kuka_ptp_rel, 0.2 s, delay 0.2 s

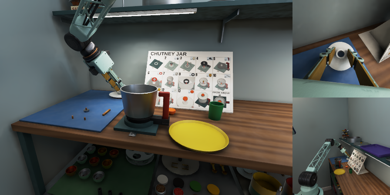R joints 11 63 52 -41 69 103, 1026 -410 51, -9 -61 -79, -99 14 0, 56. Torso joints 31. Camera 416 180 266, 55 -78 -30, -81 -58 1

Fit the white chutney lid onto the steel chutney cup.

PTP_REL {A1 -0.05, A2 0.02, A3 -0.05, A4 0.01, A5 0.15, A6 0.00}
GRIP(33.8)
